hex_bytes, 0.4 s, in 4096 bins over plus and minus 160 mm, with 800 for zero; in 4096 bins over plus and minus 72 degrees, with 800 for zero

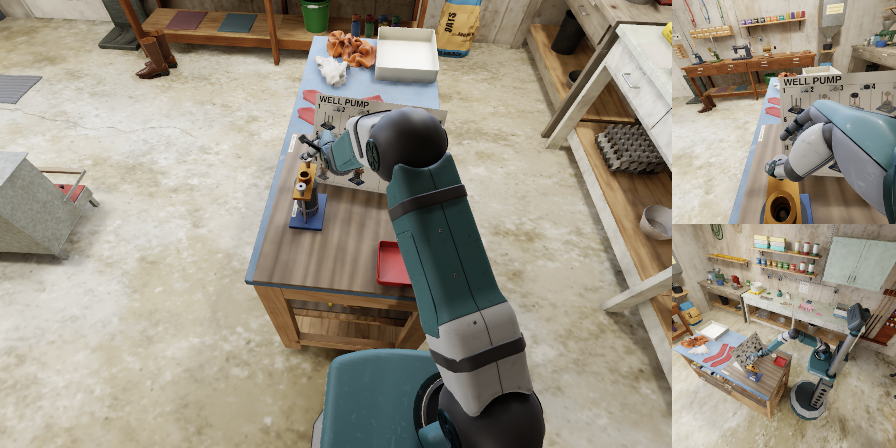R -83 683 723, -65 69 31, 43 0 90, 24, tips 15 20 124, 15 74 126, 6 44 74. Base. Head 6 56. Camera 925, 0 83 56, 100 0 0

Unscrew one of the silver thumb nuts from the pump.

6FA7E48CD800800800BED800800800800800800800800800800800800800800
